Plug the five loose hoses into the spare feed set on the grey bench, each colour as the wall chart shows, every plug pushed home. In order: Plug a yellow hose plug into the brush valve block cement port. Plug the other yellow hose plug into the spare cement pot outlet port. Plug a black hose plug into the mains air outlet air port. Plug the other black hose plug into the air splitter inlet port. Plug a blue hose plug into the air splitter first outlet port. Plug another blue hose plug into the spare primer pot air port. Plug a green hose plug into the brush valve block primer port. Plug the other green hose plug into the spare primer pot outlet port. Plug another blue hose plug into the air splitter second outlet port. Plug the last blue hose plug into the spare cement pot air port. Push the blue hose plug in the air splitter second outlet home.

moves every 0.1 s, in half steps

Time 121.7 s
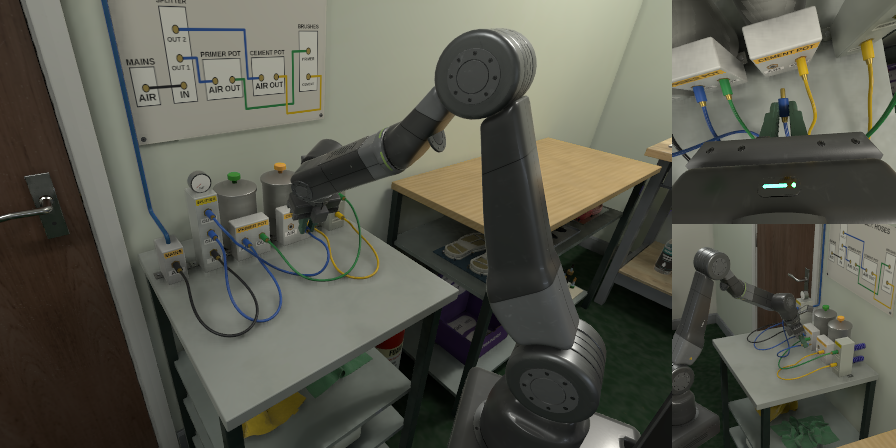C530 R485625457479590538587500549014e547519378

R484536514501472503500
R492520505502484501500
R499506502500494500500
hold
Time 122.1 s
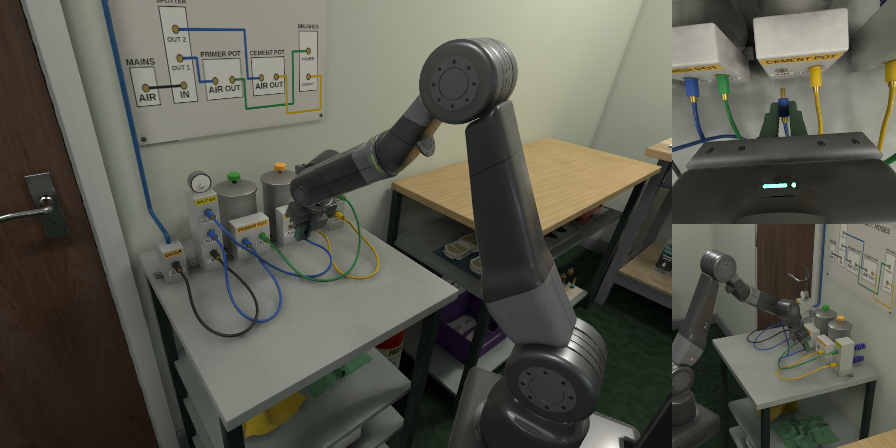C530 R482630459474590535580500560014e545522382

hold
hold
hold
R499498496
hold
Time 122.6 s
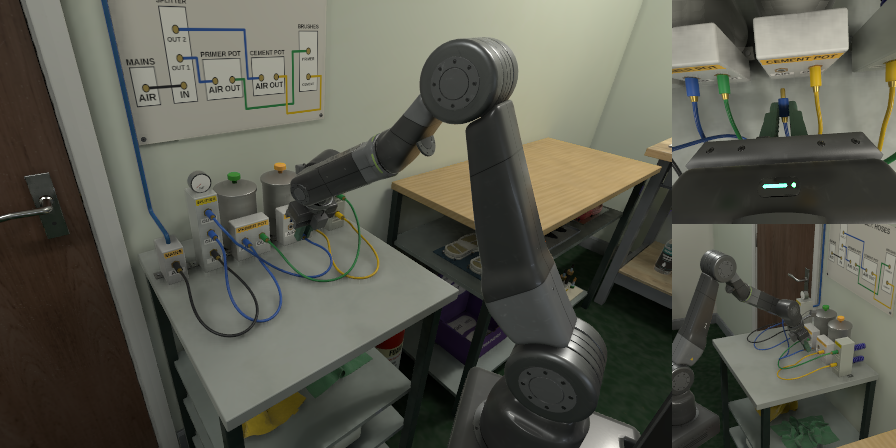C530 R482630459473590535580500560014e545521382

hold
hold
R491496512
R484496526502500501500
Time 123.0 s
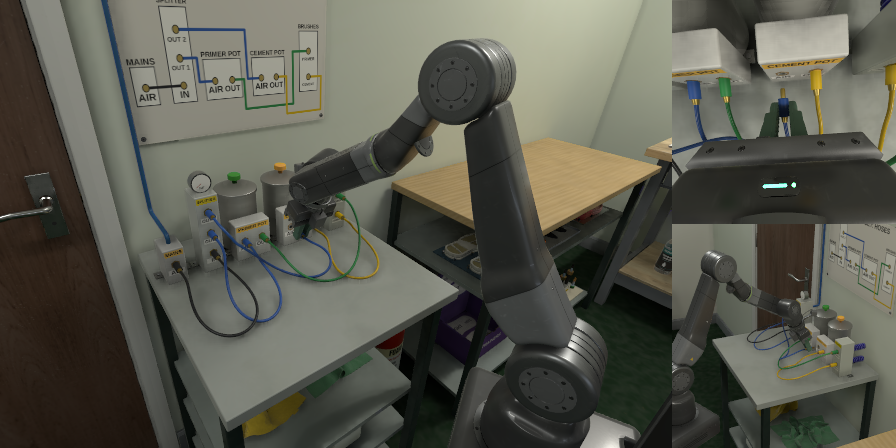C530 R481629461473590535580500560014e544522382

R483498528
R486498521
R488496517
R488498515501500503500
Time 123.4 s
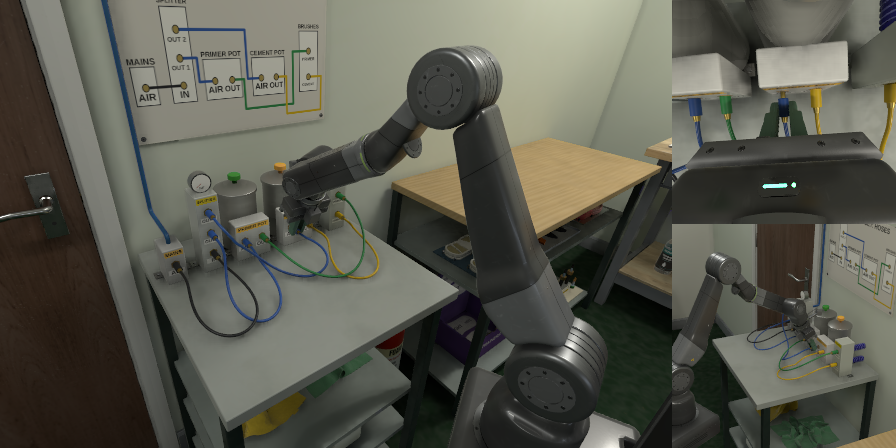C530 R478630465473590535580500560014e541524385

R488498517
R487496519
R484498520504500501500
R484496520505500504500
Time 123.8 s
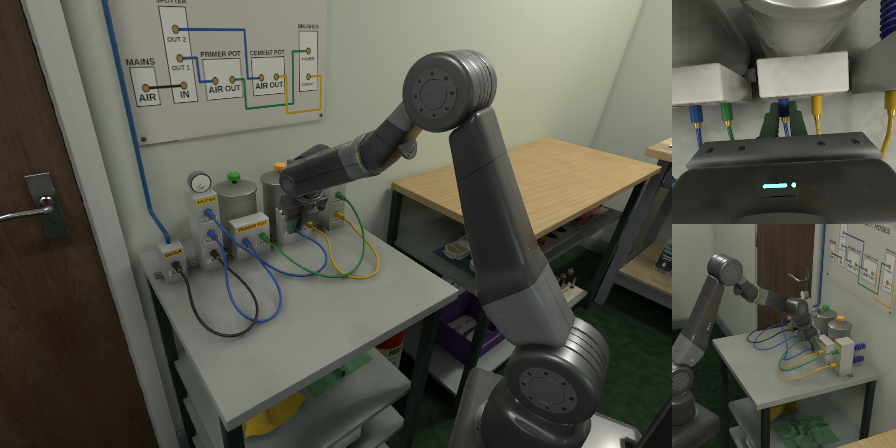C530 R477630467474590535580500560014e540526387

R484498522
R483498524
hold
R484498522
R489498513505500504500
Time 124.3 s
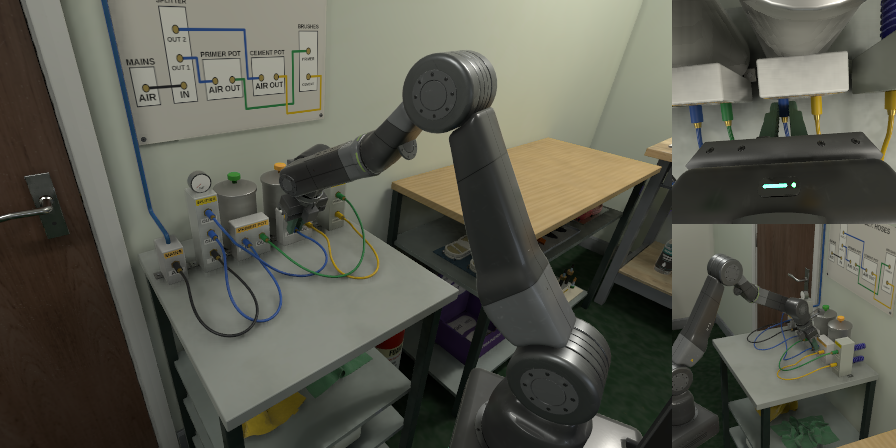C530 R477630467473590535580500560014e540526387

R496498505503500503500
R501496498502500501500
R504496495
R506496494
